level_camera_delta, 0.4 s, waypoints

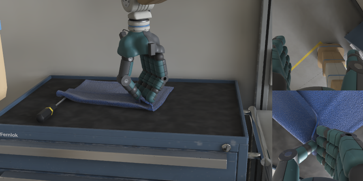R 4 362 1070, 1 100 1, 89 -1 46, 0, tips 0 -15 180, 43 8 184, 14 8 184, -14 8 184, -43 7 184. L -933 310 863, 0 100 0, 83 0 57, 156, tips 0 97 180, 43 -93 183, 14 -93 183, -14 -93 183, -43 -93 183. Camera 407, -1 32 95, 100 3 0

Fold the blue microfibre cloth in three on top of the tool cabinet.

R499496500500500500538t500477500i500521499m500523499r500523499l500521499 L500500500500500500500
